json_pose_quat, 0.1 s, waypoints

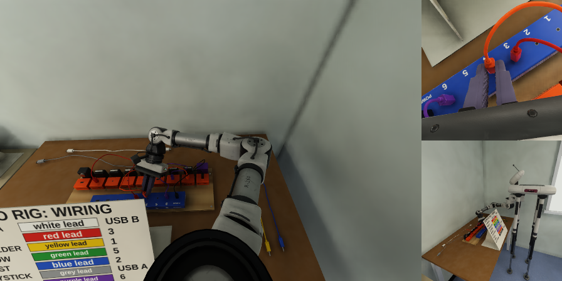R 556 238 884, -66 27 -70, 38 92 0, 11. Base. Camera 250 -3 1479, 69 -3 -72, -4 -100 0
{"arm": {"position": [0.556, 0.238, 0.884], "rotation": [0.377, -0.181, -0.905, -0.075], "gripper": 0.011}, "base": [0.000, 0.000, 0.000]}

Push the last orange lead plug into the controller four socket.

{"arm": {"rotation": [0.374, -0.183, -0.906, -0.075], "gripper": 0.000}}
